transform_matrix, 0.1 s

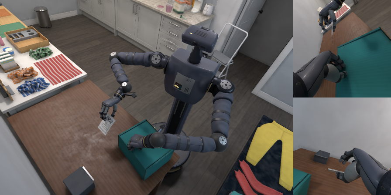R 535 -267 210, 58 20 -79, 81 -30 51, 32, tips 15 23 124, 24 70 125, 7 70 125, -10 40 66, -21 39 60. L 554 -31 154, 0 0 -100, -3 100 0, 13, tips 15 -33 124, 21 -61 125, 4 -61 125, -13 -62 122, -27 -64 109. Base. Camera 993 201 1057, -63 -32 -71, -55 83 11
right matrix: 0.139 0.805 0.577 0.535 0.933 -0.302 0.197 -0.267 0.333 0.511 -0.793 0.210; gripper: 0.032; thumb: 0.015 0.023 0.124; index: 0.024 0.070 0.125; middle: 0.007 0.070 0.125; ring: -0.010 0.040 0.066; little: -0.021 0.039 0.060
left matrix: -1.000 -0.028 0.004 0.554 -0.028 1.000 -0.002 -0.031 -0.004 -0.002 -1.000 0.154; gripper: 0.013; thumb: 0.015 -0.033 0.124; index: 0.021 -0.061 0.125; middle: 0.004 -0.061 0.125; ring: -0.013 -0.062 0.122; little: -0.027 -0.064 0.109
base: 0.000 0.000 0.000

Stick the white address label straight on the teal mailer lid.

right matrix: 0.139 0.805 0.577 0.534 0.933 -0.302 0.197 -0.265 0.333 0.510 -0.793 0.213
left matrix: -1.000 -0.028 0.002 0.554 -0.028 1.000 -0.003 -0.030 -0.002 -0.003 -1.000 0.155; gripper: 0.014; thumb: 0.015 -0.032 0.124; index: 0.021 -0.062 0.125; middle: 0.004 -0.062 0.126; little: -0.028 -0.064 0.109
